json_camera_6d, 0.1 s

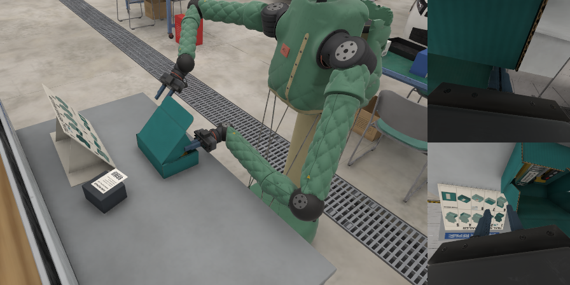R -250 -204 1437, -55 83 -8, 81 52 -28, 34. L -116 22 1284, -82 34 -47, 58 53 -62, 2. Base. Camera 939, 4 -78 -63
{"right": {"position": [-0.250, -0.204, 1.437], "rotation": [0.192, 0.215, 0.958, 0.811, 0.515, -0.278], "gripper": 0.034}, "left": {"position": [-0.116, 0.022, 1.284], "rotation": [-0.036, 0.780, 0.624, 0.578, 0.526, -0.624], "gripper": 0.002}, "base": [0.000, 0.000, 0.000]}

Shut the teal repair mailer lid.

{"right": {"position": [-0.261, -0.212, 1.409], "rotation": [0.076, 0.004, 0.997, 0.902, 0.427, -0.070], "gripper": 0.045}, "left": {"position": [-0.116, 0.023, 1.284], "rotation": [-0.037, 0.779, 0.626, 0.580, 0.527, -0.621], "gripper": 0.000}, "base": [0.000, 0.000, 0.000]}
